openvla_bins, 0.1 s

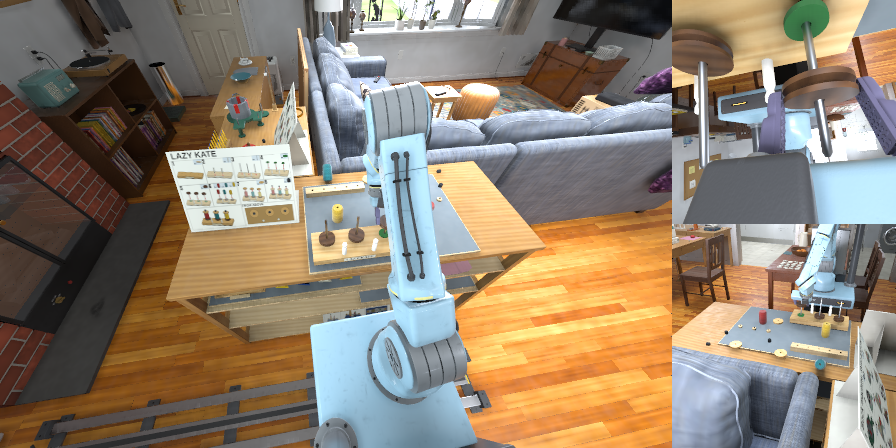R 148 -12 758, 8 94 33, 99 -12 9, 57. Base. Head -10 52. Camera 716, 0 -62 -79

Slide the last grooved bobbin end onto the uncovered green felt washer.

128 135 137 128 128 128 170 128 128 128 128 128
